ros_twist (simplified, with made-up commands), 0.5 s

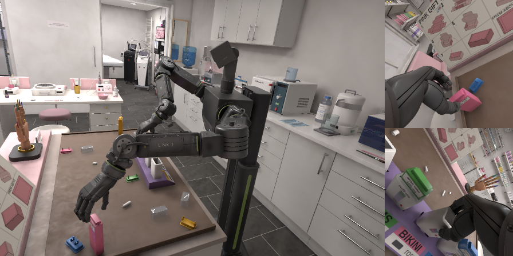R 437 -8 970, 6 -25 -97, 95 30 -2, 31, tips 11 17 104, 18 60 105, 4 60 106, -10 60 103, -24 59 92. L 574 517 990, 0 0 -100, -83 -55 0, 41, tips 13 -13 104, 18 -66 105, 4 -66 106, -11 -66 102, -23 -68 91. Base. Camera 444 1053 1452, -21 -91 -35, -98 18 10

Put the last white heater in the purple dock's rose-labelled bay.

right_twist: {linear: {x: 0.002, y: 0.001, z: -0.021}, angular: {x: 0.01, y: 0.01, z: -0.01}}
right_gripper: {position: 0.016}
right_thumb: {thumb_x: 0.000, thumb_y: 0.000, thumb_z: 0.000}
right_index: {index_x: 0.000, index_y: 0.000, index_z: 0.000}
right_middle: {middle_x: 0.000, middle_y: 0.000, middle_z: 0.000}
right_ring: {ring_x: 0.000, ring_y: 0.000, ring_z: 0.000}
right_little: {little_x: 0.000, little_y: 0.000, little_z: 0.000}
left_twist: {linear: {x: 0.000, y: 0.000, z: 0.000}, angular: {x: 0.00, y: 0.00, z: 0.00}}
left_gripper: {position: 0.041}
left_thumb: {thumb_x: 0.000, thumb_y: 0.000, thumb_z: 0.000}
left_index: {index_x: 0.000, index_y: 0.000, index_z: 0.000}
left_middle: {middle_x: 0.000, middle_y: 0.000, middle_z: 0.000}
left_ring: {ring_x: 0.000, ring_y: 0.000, ring_z: 0.000}
left_little: {little_x: 0.000, little_y: 0.000, little_z: 0.000}
cmd_vel: {linear: {x: 0.000, y: 0.000}, angular: {z: 0.000}}
